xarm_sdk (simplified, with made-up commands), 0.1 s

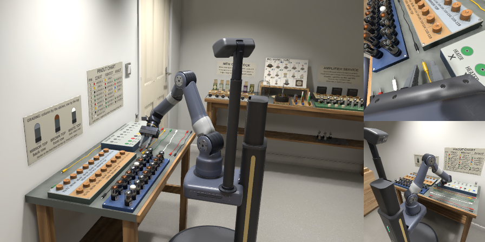R 453 -65 43, 12 73 -67, 99 -15 0, 32. Base. Camera -168 1675 767, 21 -93 -29, -97 -23 3
arm.set_servo_cartesian([453.2, -65.1, 43.4, 179.6, -47.7, 81.5])
arm.set_gripper_position(244)
base.move(0.0, 0.0, 0.0)

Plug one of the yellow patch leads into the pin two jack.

arm.set_servo_cartesian([452.5, -61.2, 38.1, 180.2, -47.4, 81.0])
arm.set_gripper_position(175)
